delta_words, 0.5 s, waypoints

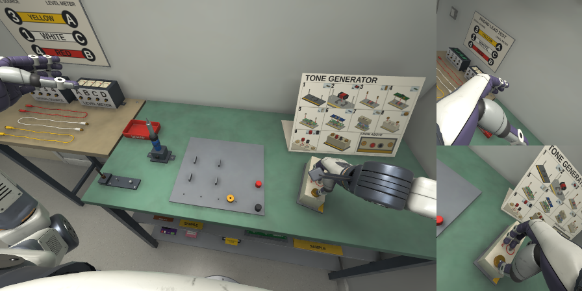R 300 491 265, 0 100 0, 19 0 98, 35, tips 15 22 124, 24 72 126, 6 72 126, -10 40 65, -21 39 59. L -335 199 372, 67 33 67, 69 6 -72, 96, tips 15 12 123, 21 -106 124, 4 -106 125, -13 -107 122, -28 -104 102. Base. Camera 1446, 0 76 65, 100 0 0

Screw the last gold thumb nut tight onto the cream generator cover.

R left 15 up 9 close 10t501508499i499495499m500495499r500500499l500500500 L right 0 B500500500
